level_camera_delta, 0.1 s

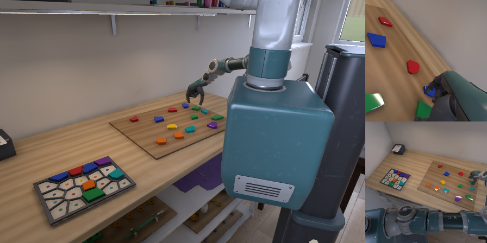R 75 440 1196, 0 100 1, -90 0 44, 33, tips 15 13 124, 15 80 125, 6 43 74, -10 40 66, -21 39 60. Base. Camera 503, 1 42 91, 100 -2 0

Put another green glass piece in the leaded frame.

R512509516501510499501t500500500i500500500m500500500r500500499l500500500 B500500500
